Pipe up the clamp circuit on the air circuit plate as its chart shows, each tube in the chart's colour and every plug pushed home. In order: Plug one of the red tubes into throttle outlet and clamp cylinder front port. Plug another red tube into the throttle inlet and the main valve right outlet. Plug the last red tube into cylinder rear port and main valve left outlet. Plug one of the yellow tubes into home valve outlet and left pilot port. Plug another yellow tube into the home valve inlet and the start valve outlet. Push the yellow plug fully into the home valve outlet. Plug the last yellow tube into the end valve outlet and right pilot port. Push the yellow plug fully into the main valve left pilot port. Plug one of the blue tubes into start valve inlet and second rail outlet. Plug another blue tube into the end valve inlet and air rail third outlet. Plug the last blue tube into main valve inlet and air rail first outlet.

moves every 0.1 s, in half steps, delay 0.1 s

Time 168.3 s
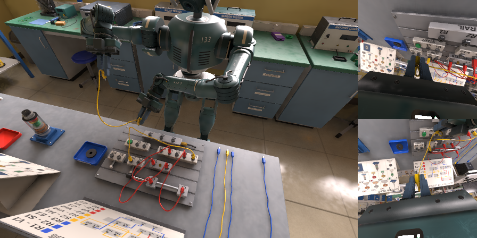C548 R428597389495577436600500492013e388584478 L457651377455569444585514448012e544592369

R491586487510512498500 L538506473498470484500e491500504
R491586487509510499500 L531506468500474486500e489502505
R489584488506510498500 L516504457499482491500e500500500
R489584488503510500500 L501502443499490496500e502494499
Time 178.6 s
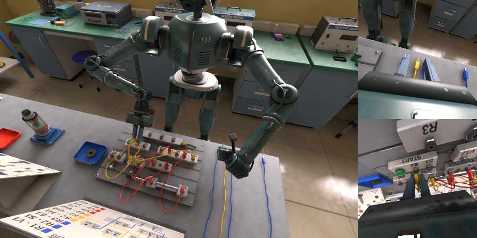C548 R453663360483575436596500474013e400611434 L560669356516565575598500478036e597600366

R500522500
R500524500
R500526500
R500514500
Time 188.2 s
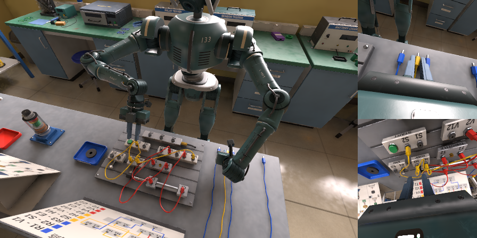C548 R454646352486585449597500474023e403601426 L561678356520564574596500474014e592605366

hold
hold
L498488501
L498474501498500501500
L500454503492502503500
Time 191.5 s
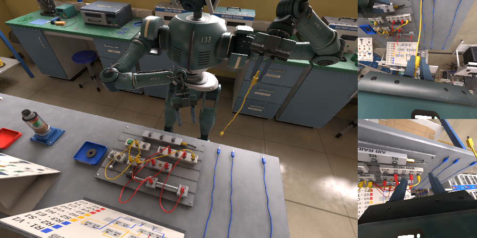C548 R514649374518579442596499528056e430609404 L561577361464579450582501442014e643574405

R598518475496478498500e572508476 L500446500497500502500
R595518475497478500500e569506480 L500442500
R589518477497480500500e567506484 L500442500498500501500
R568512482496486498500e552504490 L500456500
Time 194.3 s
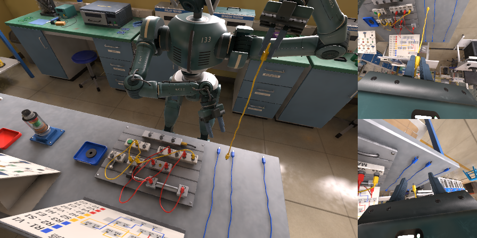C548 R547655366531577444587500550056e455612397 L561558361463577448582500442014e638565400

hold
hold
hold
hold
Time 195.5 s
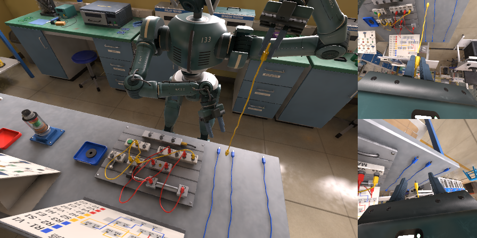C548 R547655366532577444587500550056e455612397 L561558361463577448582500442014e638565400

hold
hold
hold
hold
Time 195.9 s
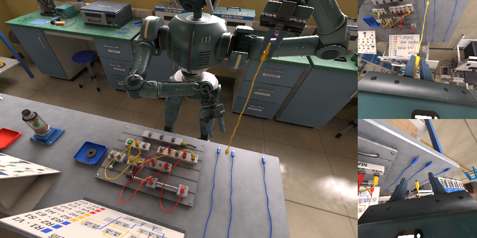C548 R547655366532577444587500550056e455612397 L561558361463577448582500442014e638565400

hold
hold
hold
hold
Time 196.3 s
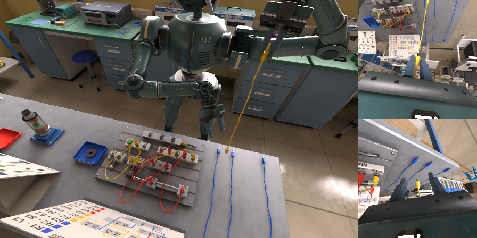C548 R547655366531577444587500550056e455612397 L561558361463577448582500442014e638565400

hold
hold
hold
hold
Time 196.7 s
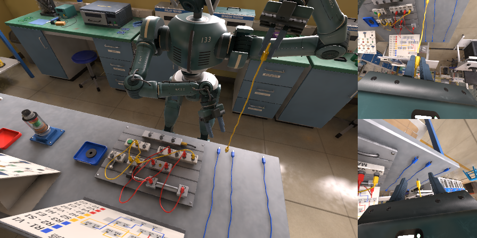C548 R547655366532577444587500550056e455612397 L561558361463577448582500442014e638565400

hold
hold
hold
hold
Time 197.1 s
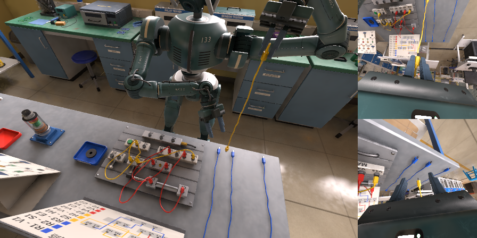C548 R547655366531577444587500550056e455612397 L561558361463577448582500442014e638565400

hold
hold
hold
hold
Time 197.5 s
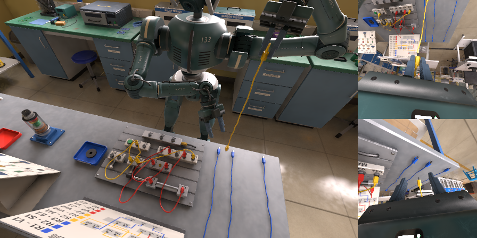C548 R547655366531577444587500550056e455612397 L561558361463577448582500442014e638565400

hold
hold
hold
hold
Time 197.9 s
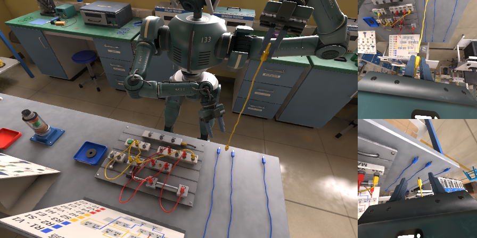C548 R547655366532577444587500550056e455612397 L561558361463577448582500442014e638565400

hold
hold
hold
hold
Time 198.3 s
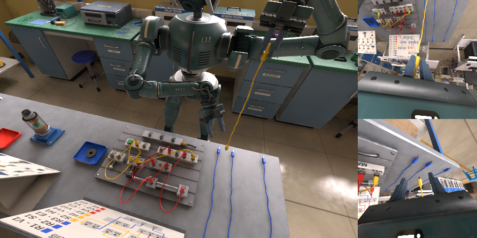C548 R547655366531577444587500550056e455612397 L561558361463577448582500442014e638565400

hold
hold
R506504491499500498478
R513506476
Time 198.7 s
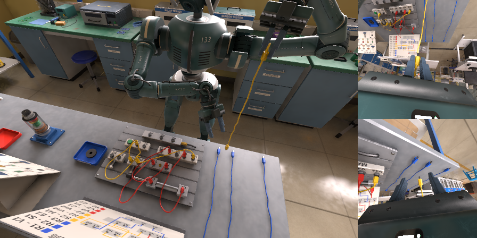C548 R547655366531577444587500550056e455612397 L561558361463577448582500442014e638565400

R521510461
R530514449500500497484
R531512446
R525506453
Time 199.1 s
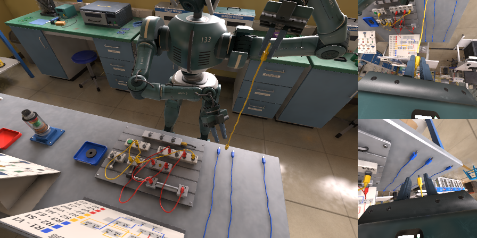C548 R551658358533576444587499549030e459613396 L561558361463577448582500442014e638565400

R519502467
R511500480
R506498491
hold
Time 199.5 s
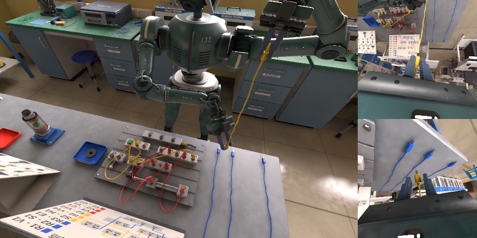C548 R556659350533576444587499550030e465613396 L561558361463577448582500442014e638565400

R500500500
R500500500499500498470
hold
R500500500500500500500
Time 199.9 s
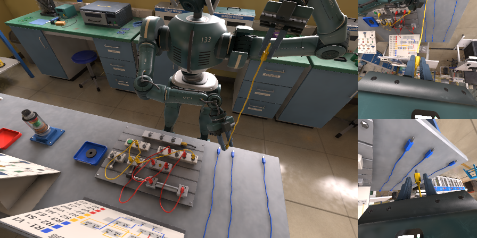C548 R556658350533576444587499550029e465613396 L561558361463577448582500442014e638565400

hold
hold
hold
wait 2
R489490508500502500500
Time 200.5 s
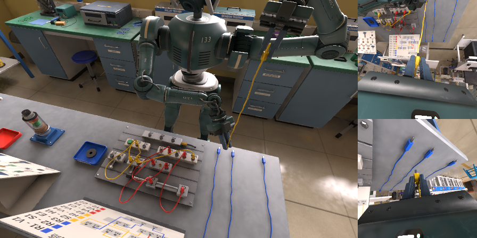C548 R556658350533576444587499550013e465613396 L561558361463577448582500442014e638565400

R475478517500506500500e478486496
R459462529500510500500e465480495
R444450539500514500500e454480498 L497502500
R431446541501518502500e448480500 L490512500
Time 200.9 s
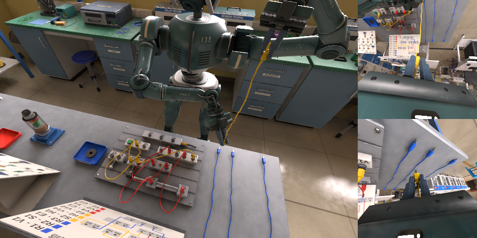C548 R551654354531576442589499546013e460610396 L561558361463577448582500442014e638565401

R423450537501518502500e445478502 L477526502500496500500
R413466522500518500500 L458546503500494500500
R401482509500520500500 L442562504500492500500
R394494502501520502500 L432572504500492500500
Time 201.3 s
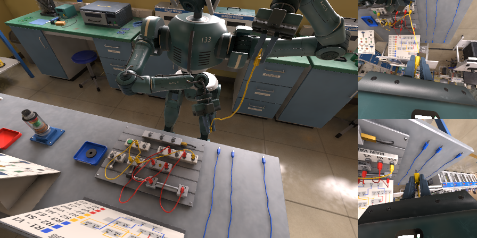C548 R534643361523575439594499534013e447606397 L556564361464577447583500444014e637565399

R390500497501518502500e417494532 L430576505500492500500
R389502495500518500500e416492537 L430576505500490500500e461478462
R388500494500520500500e419494545 L430576505500490500500e450476457
R391500494501520502500e423494550 L429574506500492500500e441480451
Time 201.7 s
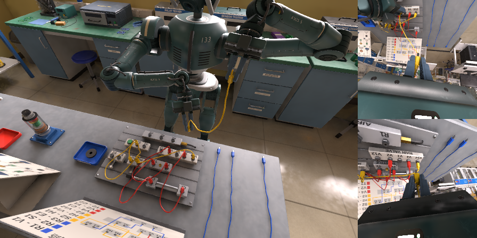C548 R510642361514576436598499520013e428606404 L540581362469577444587500451014e630562391

R391502494501518502500e426492555 L431574507501492502500e429484447
R389502495500518500500e428492561 L431576507501490502500e418488446
R390500497500518500500e433490564 L430576505500490500500e408494445
R392500496500518500500e441490566 L429576506500492500500e401500450
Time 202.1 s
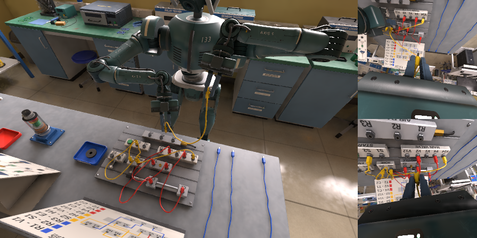C548 R485642360504576435600499506013e411604416 L525599364473577442590500457014e614558379

R391500494500520500500e447488567 L430576505501492502500
R390500497501520502500e452488568 L430574505501490502500
R390500497500518503500e458486569 L430576505500490500500
R389502495498518501500e464482567 L430576505500490500500
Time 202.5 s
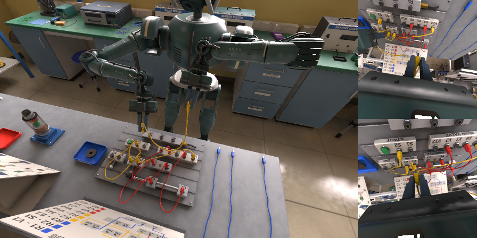C548 R461642359494576435600500491013e399601432 L509616365477577440593500464014e590559369

R392502493500518500500 L433576506500492500500
R403508488500516500500 L435574504500492500500
R419520479500514500500 L439566504500492500500
R442536463500510500500 L453550503500494500500
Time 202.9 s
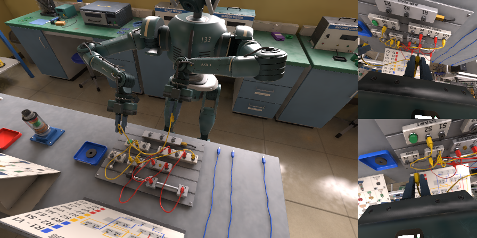C548 R437643357486576436598500478013e392599445 L493633367481577439595500470014e567568365

R464548449 L470532502500496500500
R481552449 L486516500
R489548456
R494534470
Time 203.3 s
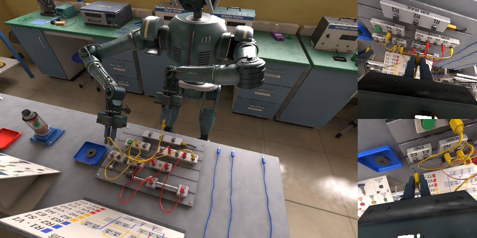C548 R428653348483576437596500474013e394602442 L486641367483577438596499474014e557574366

R498520484
R501510494
R500504497
hold
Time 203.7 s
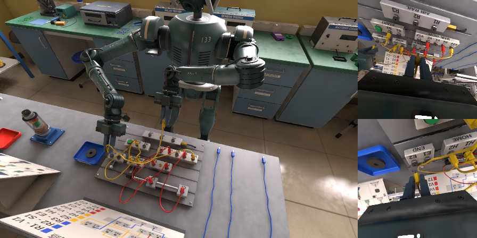C548 R427658343483576437596500474013e396605440 L486641367483577438596500473014e557574366

hold
R501504502
R501508502
R501512502
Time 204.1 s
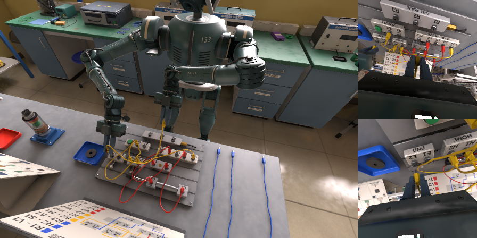C548 R427659343483576437596500474013e396605439 L486641367483577438596500473014e558574366

R501514502
R500514500
R500514500
R500510500498500501500
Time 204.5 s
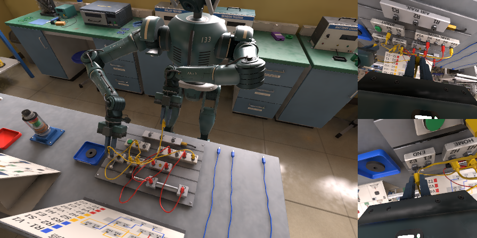C548 R427662343483576437597500474013e396606439 L486641367483577438596500473014e558574366

R500508500
hold
hold
R502508499
R502514499e500498497
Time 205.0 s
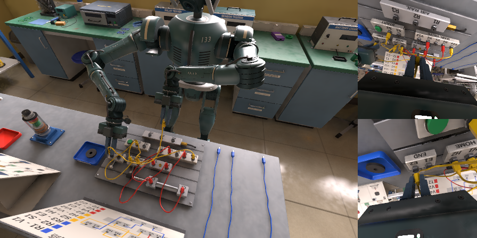C548 R427663344483575436597500474013e396607440 L486641367483577438596500473014e558574366

R500520500
R501522502
R501526502
R501526502
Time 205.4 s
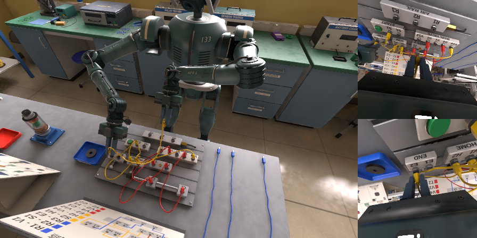C548 R427664344482574435597500474013e396607440 L486641368483576438596500473014e557574366

R503516500
R502510499
R502504499
R502500499
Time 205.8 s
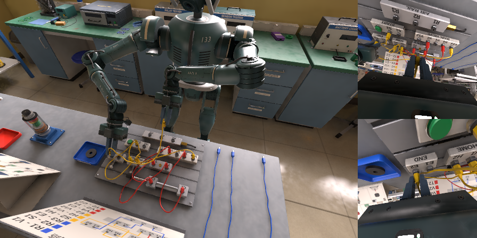C548 R427665344482575436596500474013e396607439 L486641368483577438596500473014e557574366

R502498499
hold
hold
R502498499500500500510
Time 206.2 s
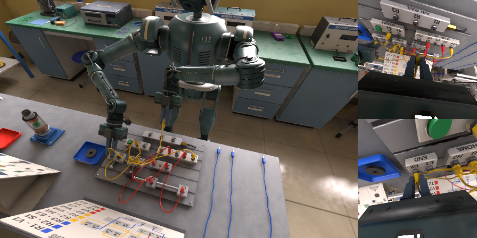C548 R427665344483575437596500474013e396607439 L486641367483577438596499473014e558574366

hold
hold
hold
R500496503 L498508494
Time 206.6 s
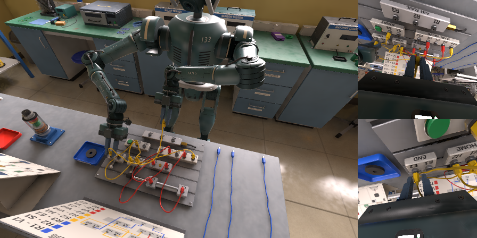C548 R427665343483575437596500474023e396607439 L486641367483577438596500473014e558574366

R502488510 L496520483
R505474521502500499500 L492538471e502514496
R507460534506500498500 L488556455e498526497
R511448546512500496500 L487562450e499534496
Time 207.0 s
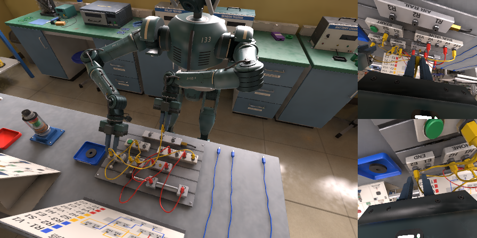C548 R428660347483576437596500474023e395606441 L485647362483577438596499473014e557576365

R515438556518500495500 L488558455501500502500
R519440565521500495517 L490544465
R521450578519500496500 L494528477
R522460590518500495500e485468538 L496514488
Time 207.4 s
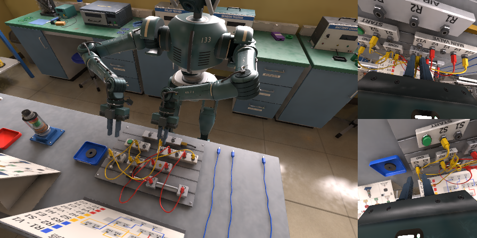C548 R432647360486584448597500474029e392599445 L482659353483577438596500474014e557584365

R526470599518500495500
R527474601518500495500
R528476598524500493500 L500500500
R523480584527500493500
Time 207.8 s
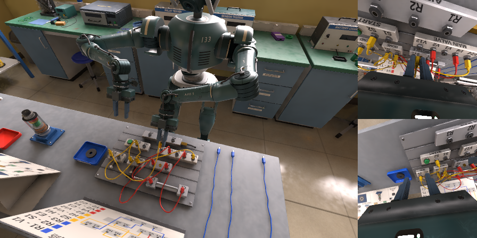C548 R437640382489591459597500474040e389594454 L482660352483577438596500473014e557585365

R515486560521500495500
R510492535513500498500
hold
R501500502502500499500
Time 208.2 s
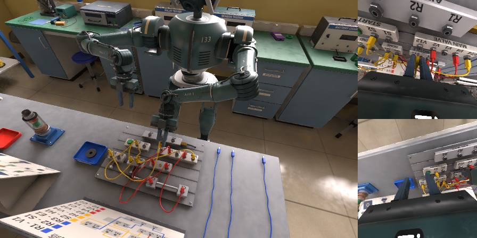C548 R440637393492595471597500474040e388591458 L482660352483577438596500473014e557585365

hold
hold
L500504500498500501500
L502510499
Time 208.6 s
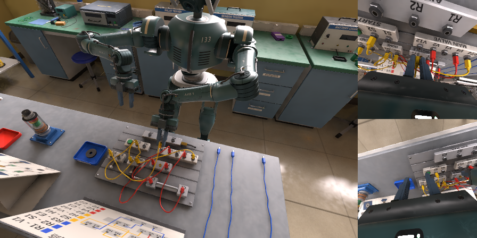C548 R440637393492596472597500474040e388591458 L482660352483577438596500473014e557585365

L503514500497500500500
L500514500
L500516500498500501500
L500514500498500501500
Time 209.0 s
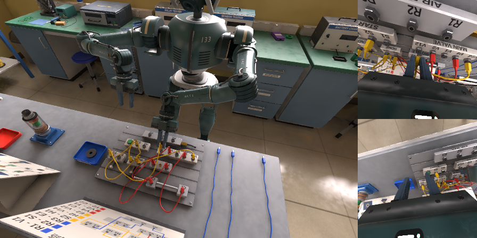C548 R440638393492596472597500474040e388591458 L482663352483575437596500474014e556587365

L500510500
L500510500
hold
hold
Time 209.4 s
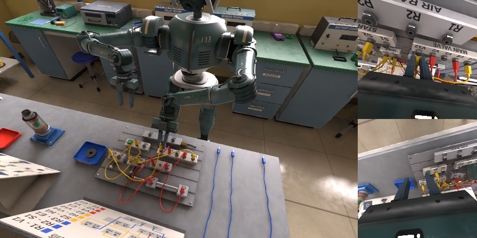C548 R440637393492596472597500474040e388591458 L482664353482575436596500474014e556588365

L499508498
L500514500
L500518500
L500524500
L500526500e494508502
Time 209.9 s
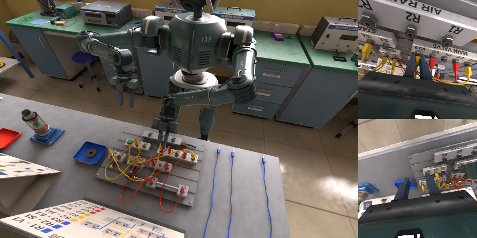C548 R441637393492596471597500474040e388591458 L482665353482574435596500474014e555589365

L500522500
L500516500
L500510500
L500504500
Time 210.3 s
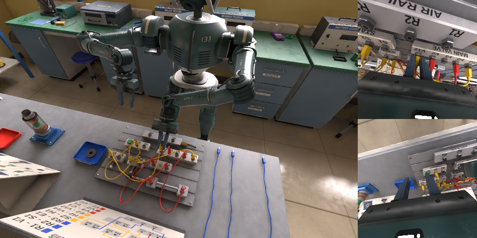C548 R441637393492596471597500474040e388591458 L482666353482574435597500474014e555590365

L500500500
hold
hold
L500500500500500500510
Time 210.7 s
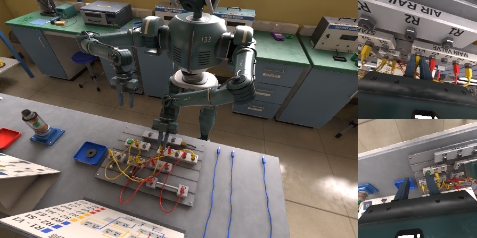C548 R440638393492596472597500474040e388591458 L482666352482575436596500474014e555589365

hold
hold
hold
L501496502
